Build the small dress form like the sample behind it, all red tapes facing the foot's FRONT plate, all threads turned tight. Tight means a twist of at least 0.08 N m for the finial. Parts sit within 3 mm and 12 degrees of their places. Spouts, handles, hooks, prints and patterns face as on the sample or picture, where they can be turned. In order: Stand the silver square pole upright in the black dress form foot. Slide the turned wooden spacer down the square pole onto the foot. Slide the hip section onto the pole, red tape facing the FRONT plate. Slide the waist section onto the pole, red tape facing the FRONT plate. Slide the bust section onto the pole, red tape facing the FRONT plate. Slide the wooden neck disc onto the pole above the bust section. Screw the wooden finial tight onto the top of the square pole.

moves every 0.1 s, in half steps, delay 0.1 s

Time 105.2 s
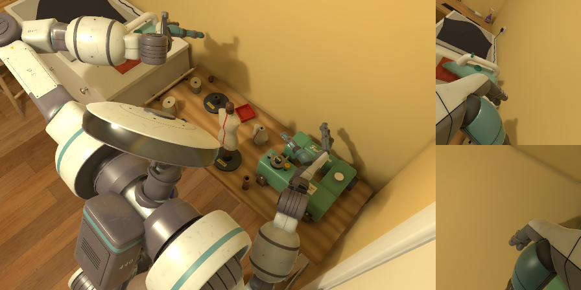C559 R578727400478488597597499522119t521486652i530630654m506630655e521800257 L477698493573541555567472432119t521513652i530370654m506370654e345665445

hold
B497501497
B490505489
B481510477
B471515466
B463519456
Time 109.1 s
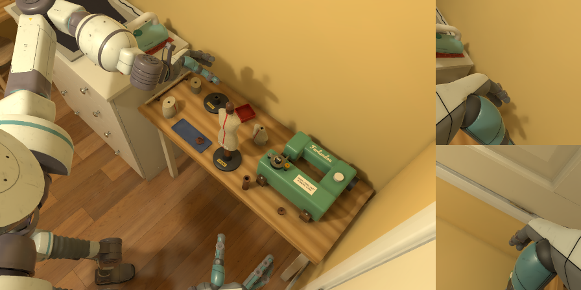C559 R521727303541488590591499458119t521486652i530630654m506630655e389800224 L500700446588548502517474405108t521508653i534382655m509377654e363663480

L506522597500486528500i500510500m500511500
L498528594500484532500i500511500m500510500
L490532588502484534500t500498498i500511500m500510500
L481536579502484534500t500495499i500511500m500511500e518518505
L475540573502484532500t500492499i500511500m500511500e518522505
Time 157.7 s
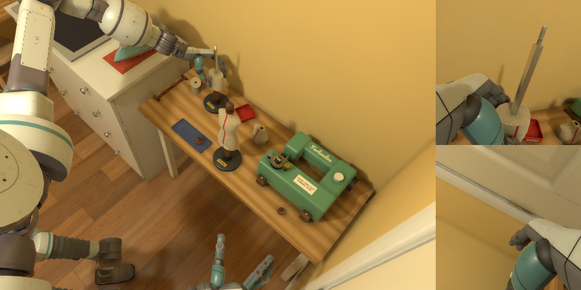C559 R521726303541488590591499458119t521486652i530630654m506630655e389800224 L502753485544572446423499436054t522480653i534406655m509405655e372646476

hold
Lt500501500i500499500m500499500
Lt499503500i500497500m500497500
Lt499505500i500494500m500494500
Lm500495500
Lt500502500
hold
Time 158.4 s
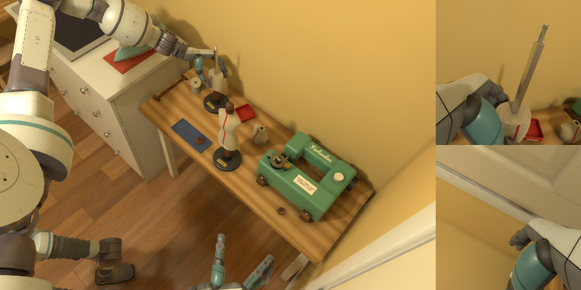C559 R521727303541488590591499458119t521486652i530630654m506630655e389800224 L502754485543572446423498436066t521486653i533400655m509399655e372646476

hold
L496492506t500501500i500498500m500499500
L489480513t500504500i500495500m500495500
L480466525t500505500i500494500m500495500
L470454534t500501500i500499500m500499500
L461446542500496502500t500502500i500498500m500498500e486444475
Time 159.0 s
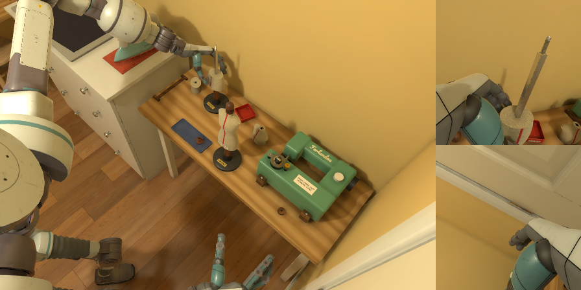C559 R521727303541488590591499458119t521486652i530630654m506630655e389800224 L500750488544572446423498436074t521489653i533395655m509394655e371642474

L455448545502490504500t500504500i500497500m500497500e480444473
L456466537504480506500t500504500e471452476
L458486527503470508500e463468482
L467504518503466510500m500499500e457490489
L473512512505466512500
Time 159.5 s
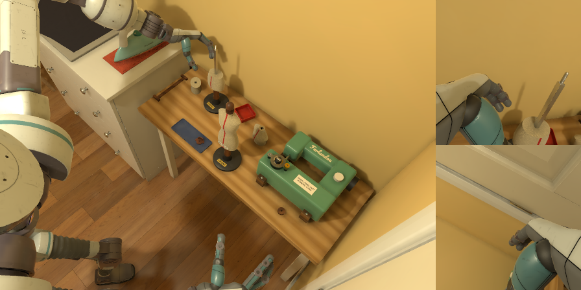C559 R521726303541488590591499458119t521486652i530630654m506630655e389800224 L489740499548574454433497426081t521493653i533391655m509391655e364629468

L479520509505464512500
L484526505505464512500e451546515
L486534503505466512500
L488538501505466512500
L486544499505464512500
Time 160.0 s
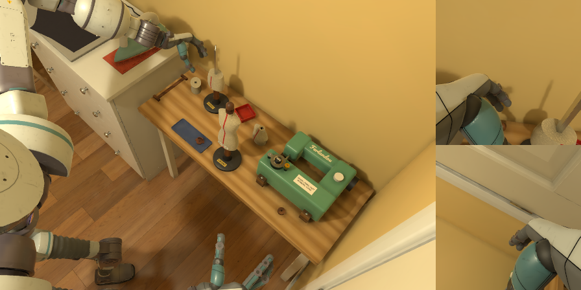C559 R521726303541488590591499458119t521486652i530630654m506630655e389800224 L483745502551582474461494408082t521493653i533391655m509391655e351638470

L484548501505464510500
L480554503505466510500
L472558504505466512500
L465558508505466512500
L465554510505470510500
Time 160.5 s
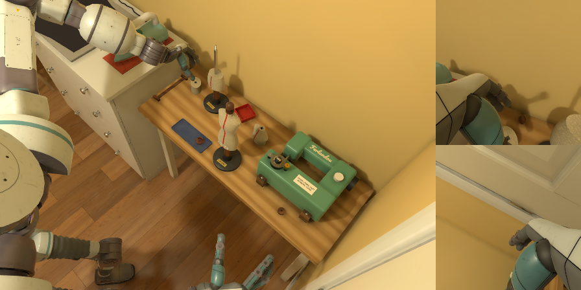C559 R521727303541488590591499458119t521486652i530630654m506630655e389800224 L477759504548587494494496400082t521493653i533391655m509391655e353649475

L471540508503478508500
L480526505502486506500
L490512503
hold
hold
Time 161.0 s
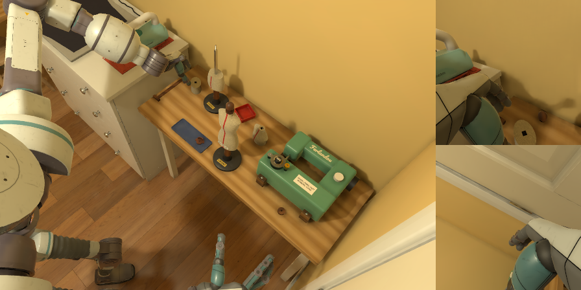C559 R521727303541488590591499458119t521486652i530630654m506630655e389800224 L471768506543590504512499401082t521493653i533391655m509391655e356655477

hold
L506512498t500497500i500503500m500503500
L512526499t500496500i500502500m500502500
L522546501t500499500i500501500m500501500
L528558502t500498500i500501500m500501500
L528558500500498498500t500492500i500504500m500505500
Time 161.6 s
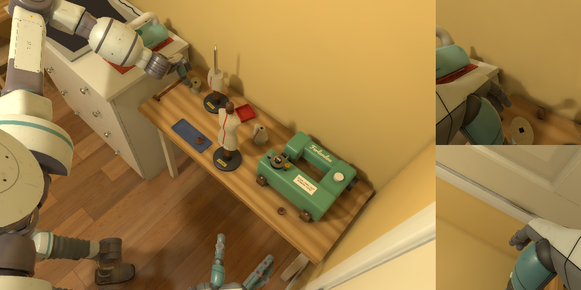C559 R521727303541488590591499458119t521486652i530630654m506630655e389800224 L473773506543590504512499401078t521491653i533393655m509393655e358660479

L524548502500498498500t500498500i500501500m500501500
L516536501t500502500
L512524501t500504500
L506512500
hold
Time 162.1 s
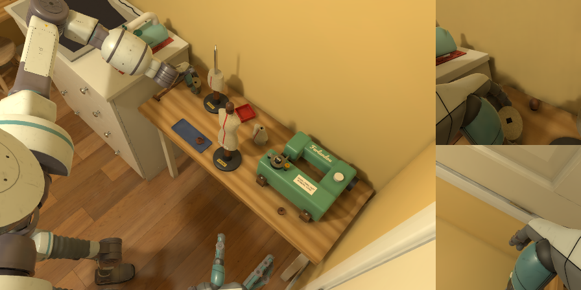C559 R521727303541488590591499458119t521486652i530630654m506630655e389800224 L479785506543590504512499401075t521489653i533394655m509394655e364672481

hold
Lt500498500i500501500m500502500
Lt500495500i500505500m500505500
Lm500505500
Lt500496500i500505500m500505500
Lt500496500i500505500m500505500
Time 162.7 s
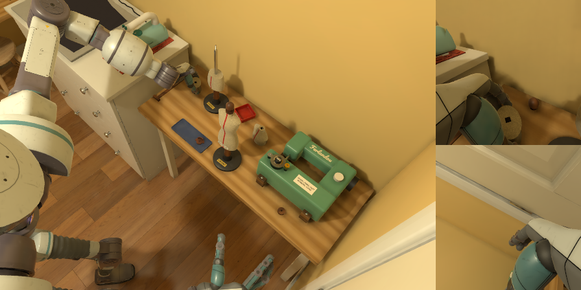C559 R521727303541488590591499458119t521486652i530630654m506630655e389800224 L479786506543590504512499401068t522486653i533398655m509398655e364672481

Li500505500m500505500
Lt500496500i500505500m500505500
Lt500496500i500505500m500505500
Lt500496500i500505500m500505500
Lt500501500i501500500m500505500
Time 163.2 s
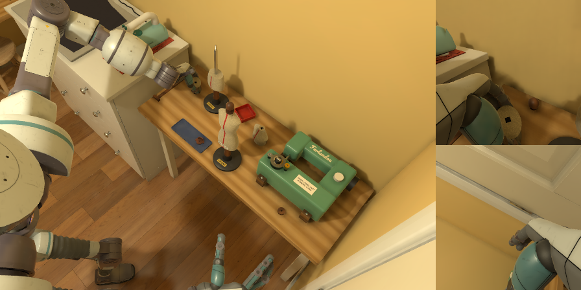C559 R521727303541488590591499458119t521486652i530630654m506630655e389800224 L479785506543590504512499401056t522482653i533405655m509405655e364672481

Lt500497499i500501499m500501499
Lt500490499i500504499m500503499
Lt501483498i499507499m500505498
Lt501484498i499507499m500507498
Lt501484498i499509499m500509498
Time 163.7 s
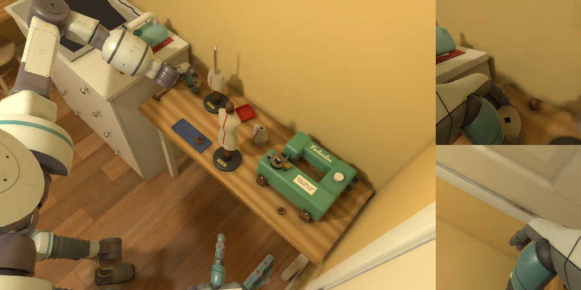C559 R521727303541488590591499458119t521486652i530630654m506630655e389800224 L479786506543590504512499401051t522479653i534407654m509408654e364672481

L500490500i499510499
L500478500
L500470500
L500470500
L500480500
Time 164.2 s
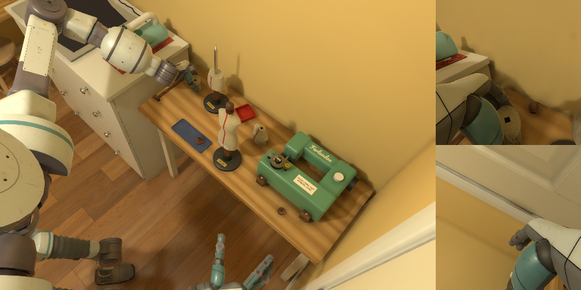C559 R521727303541488590591499458119t521486652i530630654m506630655e389800224 L479781507543590504512499401051t521479653i534407655m509408654e363670481

hold
hold
hold
hold
L498496496500504500500
L497492490500508500500
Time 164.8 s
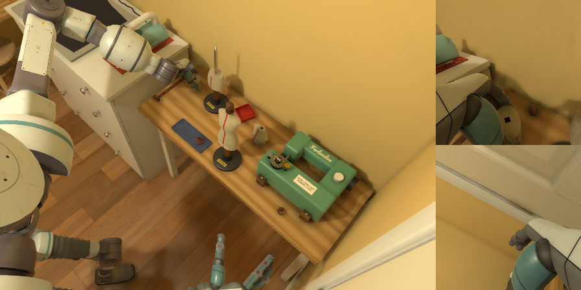C559 R521727303541488590591499458119t521486652i530630654m506630655e389800224 L479779506543590504512499401051t521479653i534407655m509408654e363668481

L493484480500516500500
L490480473500522500500
L488478467502528500500
L486480463502532500500e473460488
L485488459500534500500e477460486
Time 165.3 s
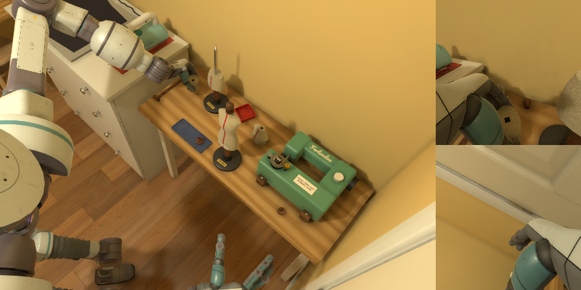C559 R521727303541488590591499458119t521486652i530630654m506630655e389800224 L477775499543590497492500400051t521479653i534408655m509408654e359660479

L485494459500534500500e483462487
L484502461500532500500e487470489
L486506461500532500500e484482493
L486514461500534500500e484492495
L484520461500532500500e482508497
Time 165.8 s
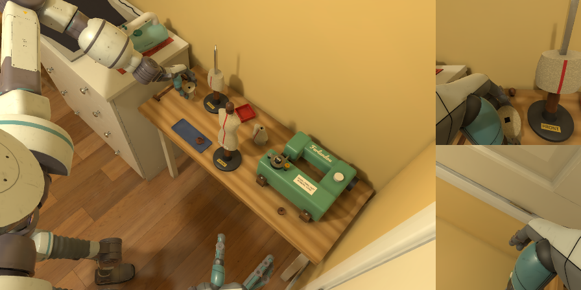C559 R521726303541488590591499458119t521486652i530630654m506630655e389800224 L473774488540590484462501407051t521479653i534408655m509408654e354652476

L486524465500528500500e470528500
L490524471500524500500e462542504
L493518480498518500500e470536502
L495514486498512500500e484522501
L497508492500506500500t502483498m499509498e494510500
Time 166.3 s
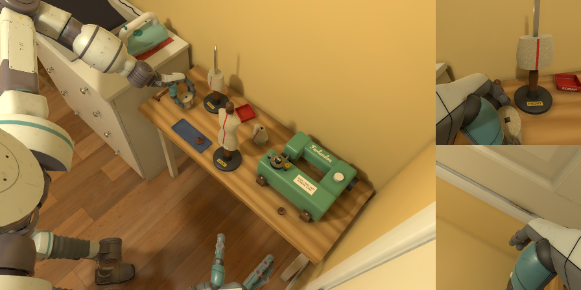C559 R521727303541488590591499458119t521486652i530630654m506630655e389800224 L470780479536590476442501418051t521479653i534408655m509408654e347659476

Le498502500
hold
hold
hold
hold
L500512500e500514502
